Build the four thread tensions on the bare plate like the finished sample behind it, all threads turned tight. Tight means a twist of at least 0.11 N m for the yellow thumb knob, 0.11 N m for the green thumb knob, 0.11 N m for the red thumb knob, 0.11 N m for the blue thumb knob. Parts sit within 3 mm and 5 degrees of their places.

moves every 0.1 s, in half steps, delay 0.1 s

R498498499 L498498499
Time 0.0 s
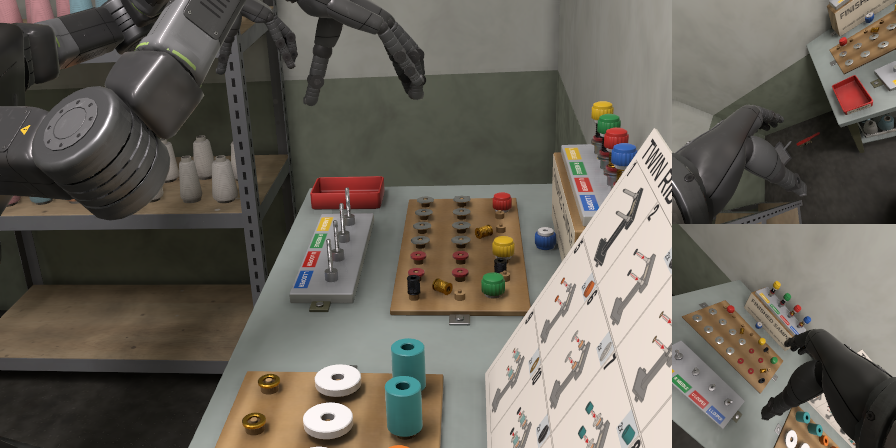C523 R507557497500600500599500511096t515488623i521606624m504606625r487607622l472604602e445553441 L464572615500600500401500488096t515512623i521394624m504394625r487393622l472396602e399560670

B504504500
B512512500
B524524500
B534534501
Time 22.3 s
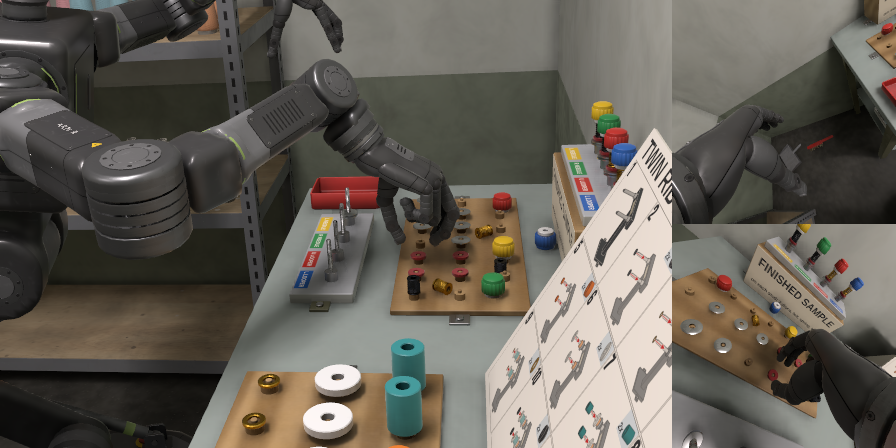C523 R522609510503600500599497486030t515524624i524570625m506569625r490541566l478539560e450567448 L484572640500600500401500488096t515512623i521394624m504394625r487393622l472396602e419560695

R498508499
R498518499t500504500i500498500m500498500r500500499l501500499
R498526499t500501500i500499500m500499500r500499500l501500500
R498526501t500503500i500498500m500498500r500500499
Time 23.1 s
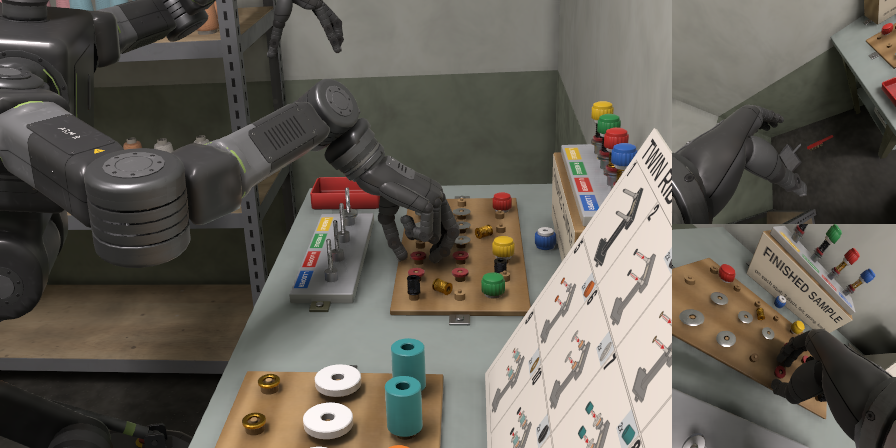C523 R522615510503600500599497486028t515526624i524569625m506569625r490540566l479539560e449570448 L484572640500600500401500488096t515512623i521394624m504394625r487393622l472396602e419560695

hold
Rt500502500i500497500m500497500
R498498501500502500500t500508500i500492500m500492500
Rt500504500i500496500m500497500
Rt500505499i499498499m500498499r500500499l500500499
Rt500500501i500498500m500498500r501500500l500501500
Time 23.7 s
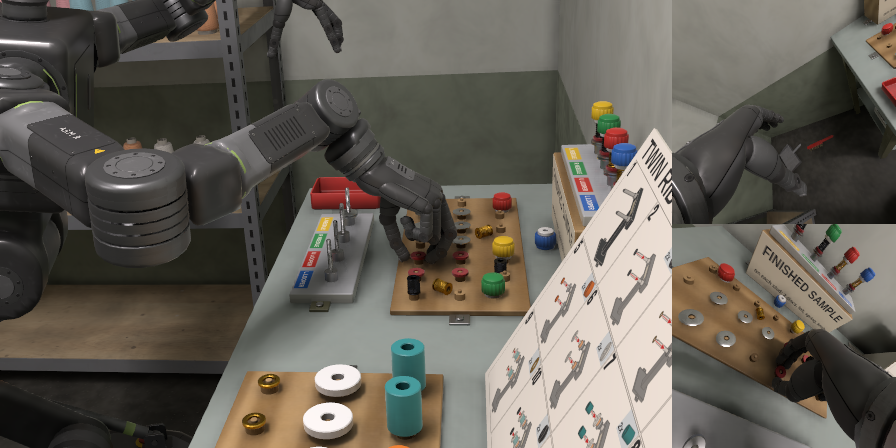C523 R522615510503600499599497485019t515530624i524564625m506564625r490540566l479539560e450570448 L484572640500600500401500488096t515512623i521394624m504394625r487393622l472396602e419560695

R498496499t500503500i500496500m500496500l500501500
R498488499r500500501l500500501
R496478501500498500500t500501500m500499500
R487468518t500506498m500498499r500500499l500500499
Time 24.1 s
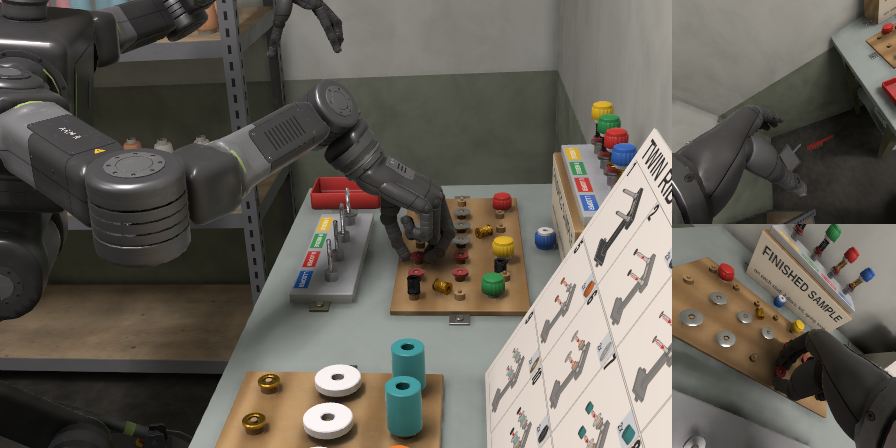C523 R522615509503600499599497485016t515530625i524561625m506562625r490540566l479540560e449570448 L484572640500600500401500488096t515512623i521394624m504394625r487393622l472396602e419560695

R474462539t501512497i499496499m500496498r500500497l501500497
R458460562t501515495i499495498m500494497
R448462578i499494498r500500497l501500497
R438466589t501513496i499493498m499492497r500500497
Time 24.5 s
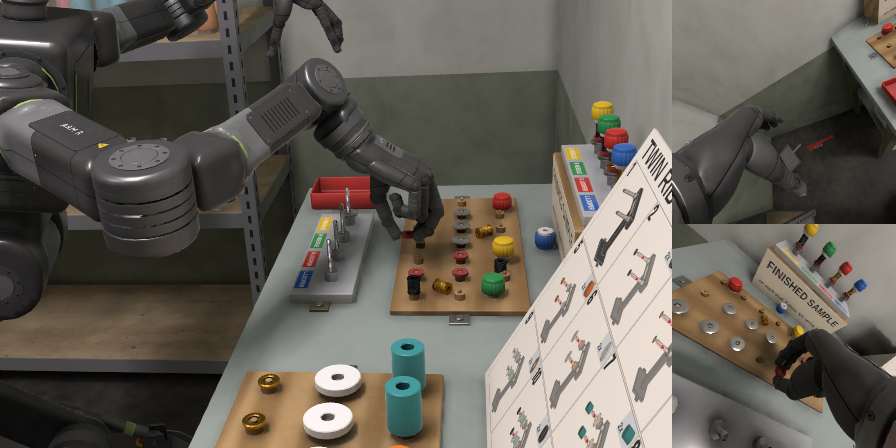C523 R518608516503600500599497486014t515533624i524561625m507562625r490540564l479539558e452568450 L484572640500600500401500488096t515512623i521394624m504394625r487393622l472396602e419560695

R438468589l500500498
R440470586500500500500r500500497l500500498
R446474578l500500498
R458480562
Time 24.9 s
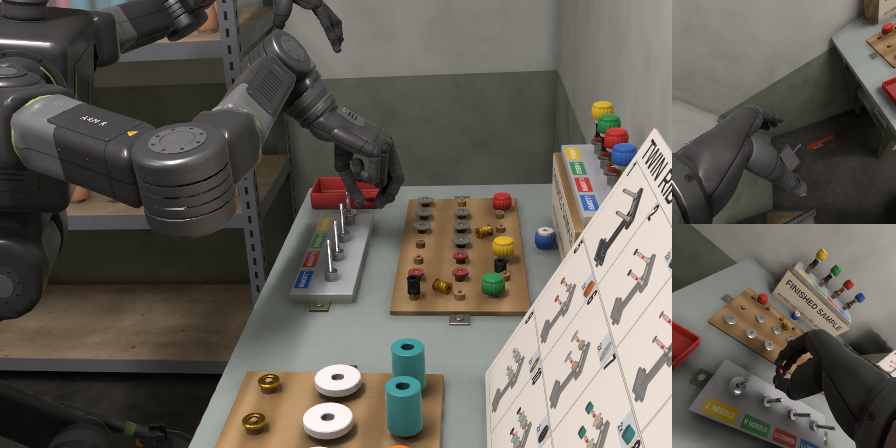C523 R506603533504600499599496486013t515533624i524560625m506562625r490540561l479539555e461567460 L484572640500600500401500488096t515512623i521394624m504394625r487393622l472396602e419560695

R467486545r500501497l500501498
R479492527
R489498512
Rr499501499l500501498
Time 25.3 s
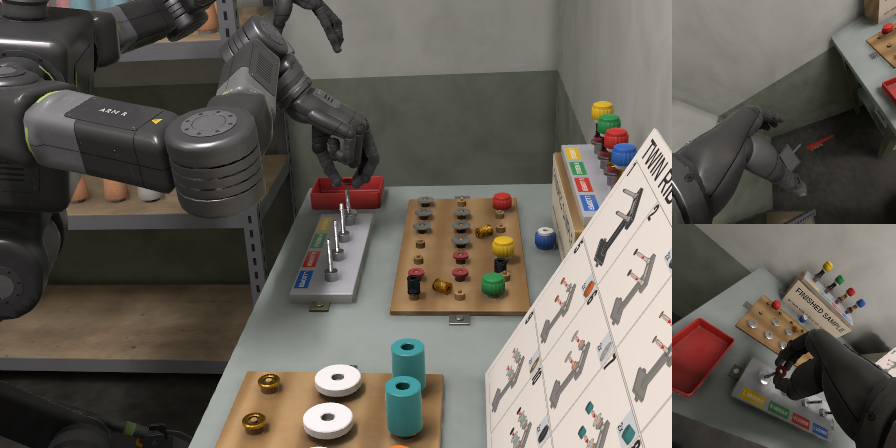C523 R500600543504600499599496486013t515533624i524560625m506562625r490541558l479540553e467566468 L484573640500600500401500488096t515512623i521394624m504394625r487393622l472396602e419560695

hold
hold
Rt500512496r500501499
hold
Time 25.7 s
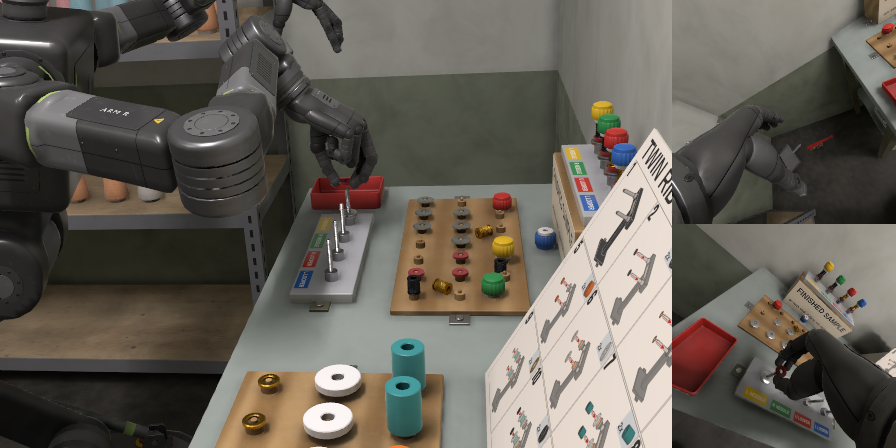C523 R500600543503600499599497486013t515533624i524560625m506562625r490542557l478541551e467566469 L484572640500600500401500488096t515512623i521394624m504394625r487393622l472396602e419560695

hold
hold
hold
R499504498
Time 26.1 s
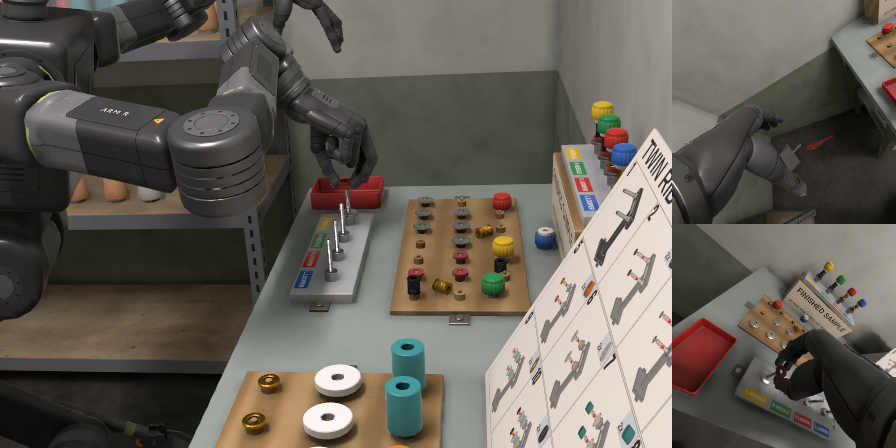C523 R500600543503600499599497486013t515533624i524560625m506562625r490542556l478541551e467566469 L484572640500600500401500488096t515512623i521394624m504394625r487393622l472396602e419560695

R498508499
R498510499
R498510501
R498518501
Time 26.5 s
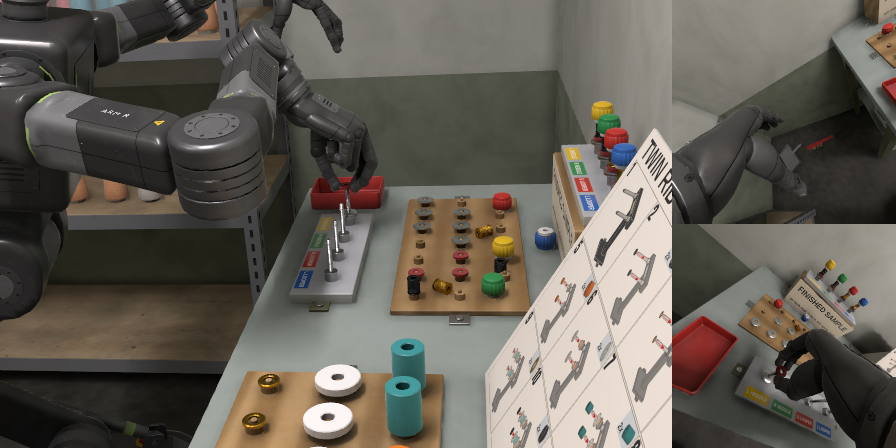C523 R500602543503600499599497486013t515533624i524560625m506562625r490542556l478541551e467567469 L484572640500600500401500488096t515512623i521394624m504394625r487393622l472396602e419560695

R498528501
R498534499
R499532498
R499522498
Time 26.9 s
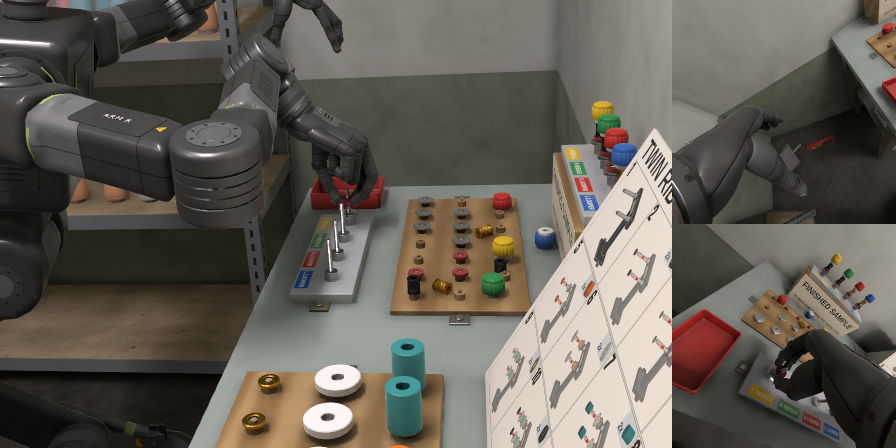C523 R500607543503600499599497486013t515533624i524560625m506562625r490542556l478541551e467569468 L484573640500600500401500488096t515512623i521394624m504394625r487393622l472396602e419560695

R498512499
hold
R498500499
hold
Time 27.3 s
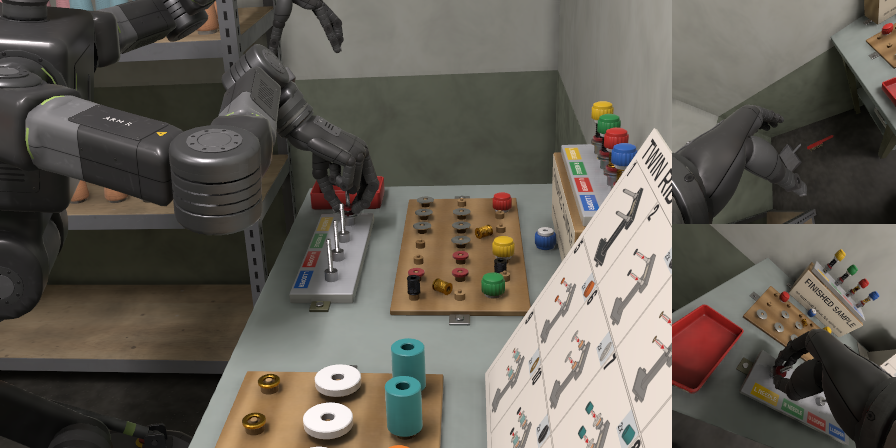C523 R499610543503600499599497486013t515533624i524560625m506562625r490542556l478541551e466571468 L484572640500600500401500488096t515512623i521394624m504394625r487393622l472396602e419560695

hold
hold
Rt501509498i499495498m500494498r500501500
R499500498500502500500t500503499i500498499m500498499r500501500
Rt500499500i500501500m500501500r500499500
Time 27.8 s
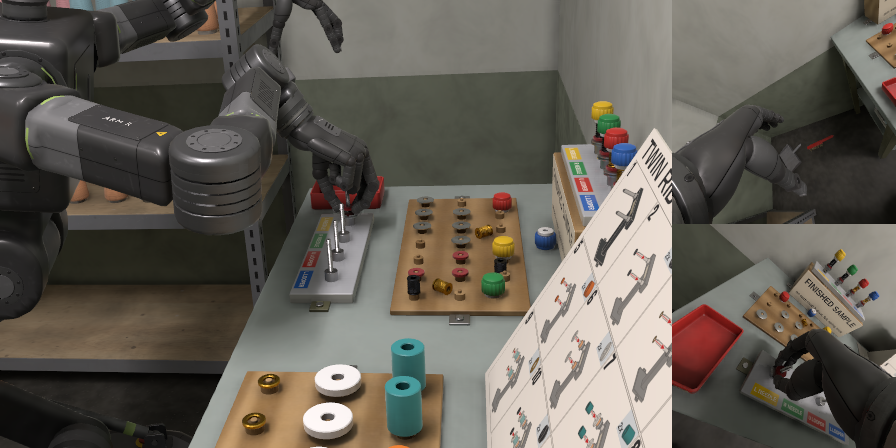C523 R500610543503600499599497486013t515533624i524560625m506562625r490542556l478541551e466571468 L484572640500600500401500488096t515512623i521394624m504394625r487393622l472396602e419560695

Rt500499500i500502500m500502500r500499500
R498498499t500499499i500503500m500502500
R498496499t500499500i500503500m500503500
R498486501t500497499i500504500m500504500
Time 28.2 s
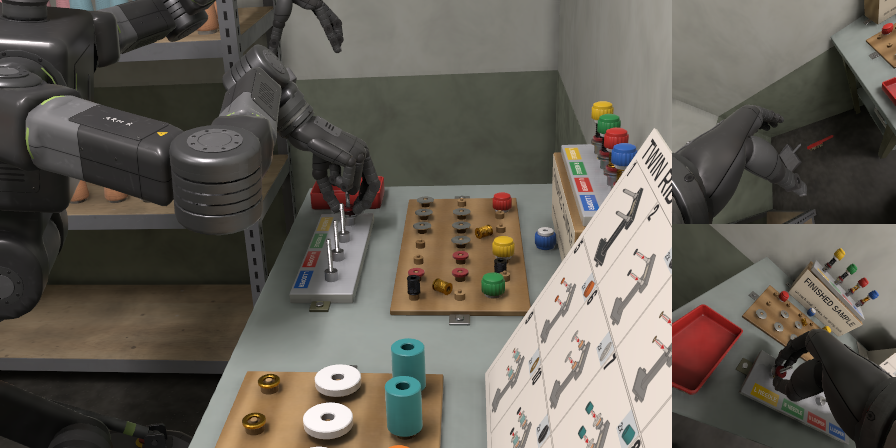C523 R500610543503600499599497485017t514530624i524562625m506563625r490542556l478541551e466571468 L484573640500600500401500488096t515512623i521394624m504394625r487393622l472396602e419560695

R499472498500498500500t500497500
R499448496i500503500r500498503l501498502
R502432485t501498501r500499506l500498505
R514440454502502499500r500499505
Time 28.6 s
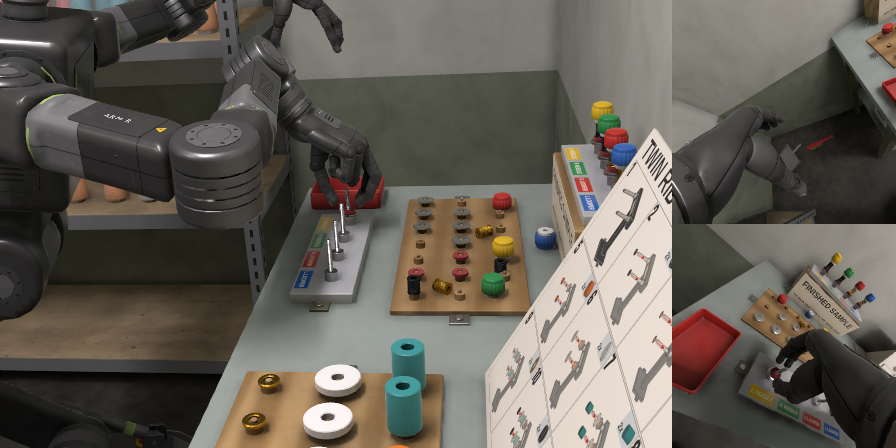C523 R500606543503600499599497486023t514528624i524566625m506567625r490541557l478541551e466569468 L484573640500600500401500488096t515512623i521394624m504394625r487393622l472396602e419560695

R524464418500504500500r500500503
R532492395500504500500m501500500r500500502l500501503
R532504389500504500500r500500502
R533512390500504500500r500500502l501501503
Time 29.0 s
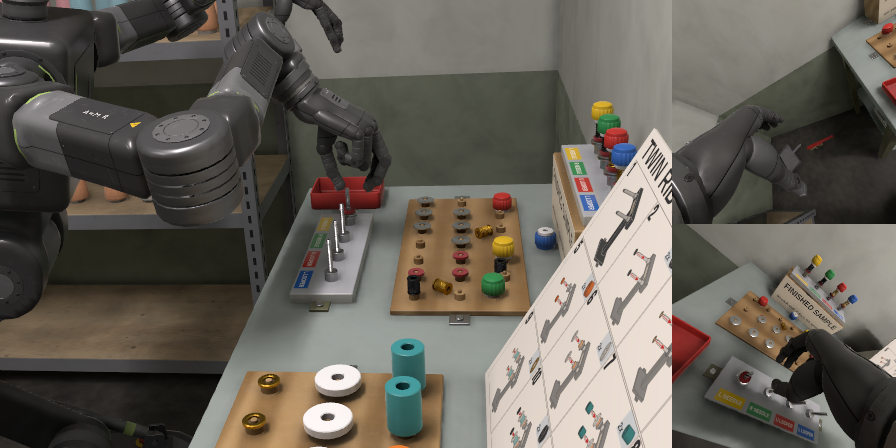C523 R504598530503600499599497484026t515526624i524567625m506567625r490540562l478539556e460565458 L484572640500600500401500488096t515512623i521394624m504394625r487393622l472396602e419560695

R533512392499506498500r500500502
R533512392499506498500r500500502l500500501
R533514392499506498500r500500502l500499501
R532514395500504500500
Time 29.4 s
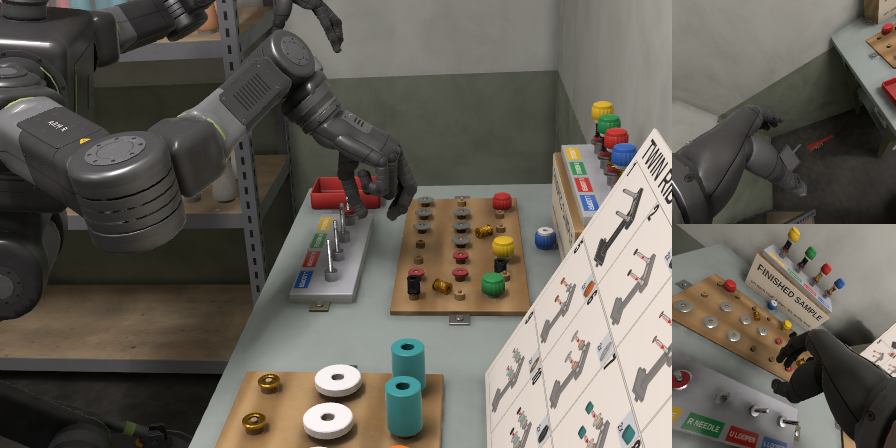C523 R511600509503600499598497481026t515526624i524567625m507567625r490540565l479540559e446565445 L484572640500600500401500488096t515512623i521394624m504394625r487393622l472396602e419560695

R530516402500504500500
R524516418
R519518436500504500500
R511516459
